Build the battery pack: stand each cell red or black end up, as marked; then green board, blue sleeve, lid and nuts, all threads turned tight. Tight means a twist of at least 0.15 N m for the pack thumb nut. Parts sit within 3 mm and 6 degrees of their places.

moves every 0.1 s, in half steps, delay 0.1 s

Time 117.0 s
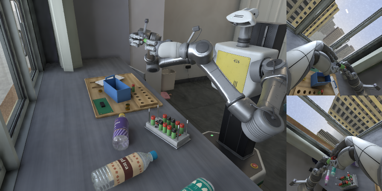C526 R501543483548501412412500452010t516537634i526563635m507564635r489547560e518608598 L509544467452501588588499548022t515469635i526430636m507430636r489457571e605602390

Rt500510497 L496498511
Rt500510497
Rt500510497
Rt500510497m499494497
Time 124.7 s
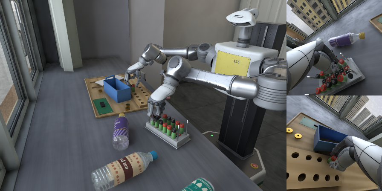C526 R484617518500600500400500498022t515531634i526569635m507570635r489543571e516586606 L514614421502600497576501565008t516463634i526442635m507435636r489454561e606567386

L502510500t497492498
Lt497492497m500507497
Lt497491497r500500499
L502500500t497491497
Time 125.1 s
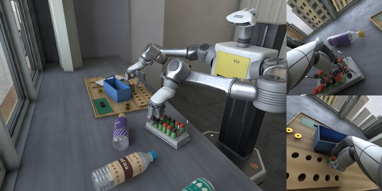C526 R484617518500600500400500498022t515531634i526569635m507570635r489543571e516586606 L514617421501600497576501565008t516463634i526442635m507435636r489454561e606569386

Lt497491498
Lt497491498m499508497
Lt497490497
Rt501503500i500497500m500497500 Lt498495499m500504499
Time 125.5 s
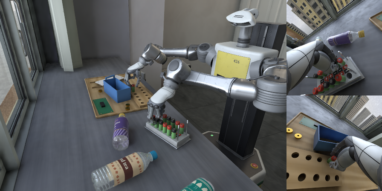C526 R484617518500600500400500498022t515531634i526569635m507570635r489543571e516586606 L514617421501600497576501565008t516463634i526442635m507435636r489454560e606569386

Rt501505500i500495500m500495500 Lt500500499i500501500m501500500
Lt500501500i500499500m501499500
Rt501504500i499495500m500495500 Lt500501500
Rt500502500i499495500m500495500 Li500498500m500499500
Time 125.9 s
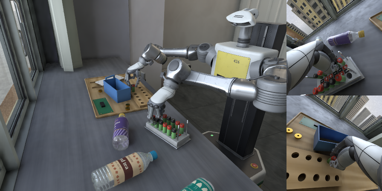C526 R484617518500600500400500498014t516535634i526565635m507566635r489543571e516586606 L514617421501600497576501565010t516464634i526442635m508434636r489454560e606569386

Rt500499500i500497500m499500500 Lt500501500i500498500
Rt500505499i500499499m499499499 Lt499505499i500493500m499495499r500500501
Rt501510497i499498499m500497498r500500497 Li500488500r500502505
Rt501510497i499498499 Li500491500m500497499r500503507
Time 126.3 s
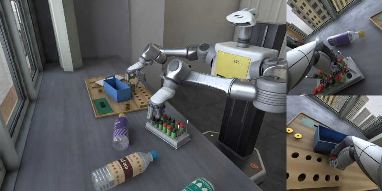C526 R484617518500600500400500498012t516535635i526562636m507564635r489543571e516586606 L514617421501600497576501565014t516466634i526439635m507432636r489454560e606569386

Rt501508498i499496499m500496499r500500497 Lt500500501i500496500m500501500r500502507
R502486498t500507498r500500497 L504486501r500501506
R502466498498500500500t500507498i499495498m499495498r500500497 L504468501502500500500
R505448493488498498500t500508498r500500497 L503452507509500506500
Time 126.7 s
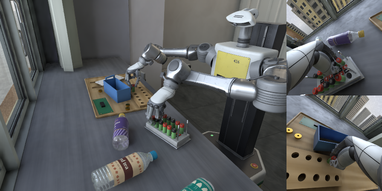C526 R484616518501600500400501498010t516537634i526563636m507564636r489544567e516585606 L514615421501600498576501565022t515469635i526430635m507430635r489457570e606568386

R509442485476494495500t500508498r500501497 L503446517520502514500r500500501e518486489
R512444480467492491500t500510497r500501497 L503448525527504520500
R512450478463490491500t500511497i499495499m500495498r500501497 L501452527531504520500
R511454478463490491500t500511497 L501456527531504520500
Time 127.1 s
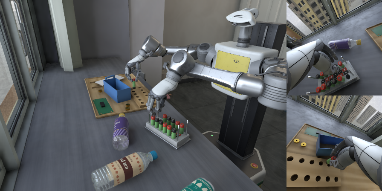C526 R486606515504599485400503494010t516537634i526563635m506563635r489544563e517582609 L514606425493599510577499564022t515468635i526430635m507430635r489457571e610566383

R511454478463492491500t500511497r500501498 L501458527531504520500
R511454478463492491500t500511497i499494498 L503458527530504522500
R511456478463492491500t500511497r500502499 L503458527532504523500
R511456478463492491500t500510497e512512521 L501458527533504521500
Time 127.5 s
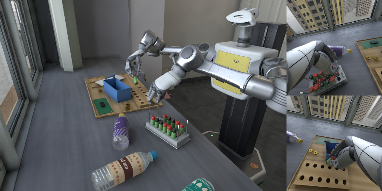C526 R488595508514589457402508485009t516537634i526563636m506563635r489546560e521584615 L513596433477591534579497561022t515468635i526430635m507430635r489457571e617570379

R511458478463492491500t500511497 L501458527531502520500
R511458478463490491500t499511497 L500458529531504520500e518522489
R511458476463490491500t499511497 L500460529531504520500
R511458476463492491500t499511497 L500460529531504520500
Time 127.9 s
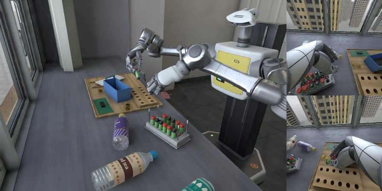C526 R490586503522576439403510477009t516537634i526562636m506563635r489547560e523586618 L512587439467579552581496558022t515468635i526430635m507430635r489457571e620573377

R511458476463492491500t499511497 L500460529530504522500
R511458476463492491500t499511497 L500460529530504522500
R511460474463492491500t499511496 L500460529533504521500
R511460474463490491500t499511496 L500462531533504521500
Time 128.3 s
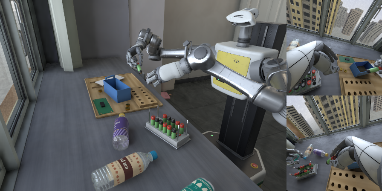C526 R492577497531555423406509468009t516537634i526562636m506563635r489547560e524593618 L511578446458559568583496555022t515468635i526430635m507430635r489457571e622581376

R511460474462490488500t499510496 L500462531530504522500
R511460474462492488500t499510497 L500462531530504522500
R511460474463492491500t499510497 L498462530531504520500
R512460472463492491500t498510497 L498462532533504521500e477562524
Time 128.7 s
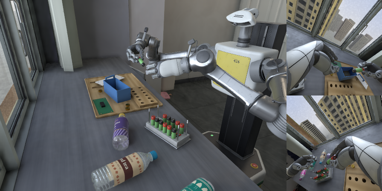C526 R495567491540530413409506460009t516537634i526562635m506563635r489547560e523603613 L511569453453536581586497552022t515468635i526430635m507430635r489457571e620592378

R512460472463492491500t498511497 L498462532532504523500e473570531
R514466470469494492500t498511497 L494466540529502520500
R516478469480496496500t498511497 L486470550525502517500
R515488476488498498500t498510497 L481478553518502512500
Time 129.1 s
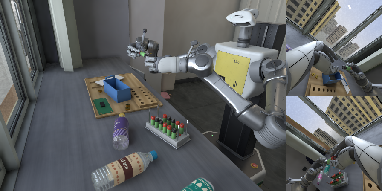C526 R497558484546505411411501454009t516537634i526562635m506563635r489547560e523614604 L509560460452510587587499549022t515468635i526430635m507430635r489457571e614605385

R510494490t498510497 L481490545
Rt498510497 L488496530
R504498499t498511497 L497498514
Rt498511497
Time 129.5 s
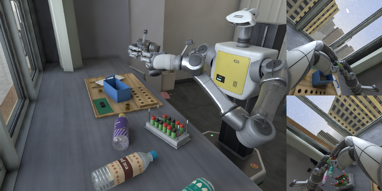C526 R499557481547500412412500453009t516537634i526562635m506563635r489547560e522617600 L505557469452501588588499548022t515468635i526430635m507430635r489457571e605612394

Rt498510497
Rt497510497
Rt497510497 Lt501495500i500502501m500504500
Rt497510497 Lt501493500i500504501m500505500
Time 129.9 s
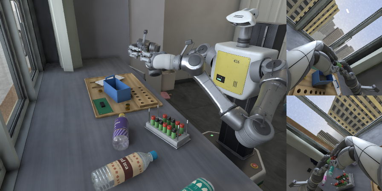C526 R499557481547500412412500453009t516537634i526562635m506563635r489547560e522617600 L505557470452501588588499548021t515468635i526430635m507430635r489457571e605612394

Rt497510496 Li500505500m500505500
Rt497510496 Li500507500m500505500
Rt497510497 Lt500499499i500507499m500500499
Rt497510497 Li500506499m500500499
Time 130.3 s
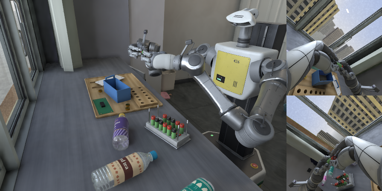C526 R499557481547500412412500453009t516537634i526562635m506563635r489547560e522617600 L505557470452501588588499548012t516464635i526437636m507435636r489457571e605612394

Rt497511497 Li500505499
Rt497511497 Lt501492498i499502499m500504499
Rt497511497m501495498 Lt501488497i499502499m500506498r500500497
Rt496511497 Lt501489497i499502499
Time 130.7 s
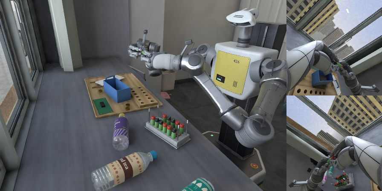C526 R499557481547500412412500453009t516537634i526562635m506563635r489547560e522617600 L505557470452501588588499548010t516464634i526440635m507435635r489457571e605612394

Rt496511496 Lt501490498i499503499r500500497
Rt496511496m500496498 Lt501491498m499506498r500500497
Rt496511496 Lt501491498r500500497
Rt496511497
